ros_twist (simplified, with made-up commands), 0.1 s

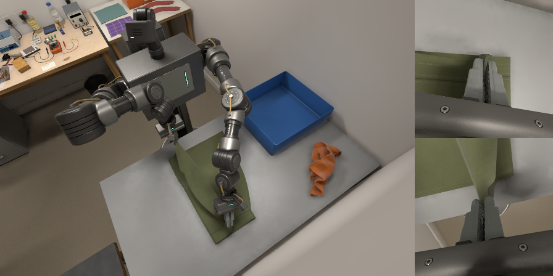R 335 -113 205, 0 0 -100, -4 -100 0, 5. L 750 -101 85, 53 -33 -78, -20 -94 26, 5. Camera 877 -187 996, -49 21 -85, 52 85 -9

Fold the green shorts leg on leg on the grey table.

right_twist: {linear: {x: -0.001, y: 0.117, z: -0.065}, angular: {x: -0.02, y: 0.01, z: 0.04}}
right_gripper: {position: 0.003}
left_twist: {linear: {x: 0.004, y: 0.039, z: -0.019}, angular: {x: -0.12, y: 0.07, z: -0.11}}
left_gripper: {position: 0.003}
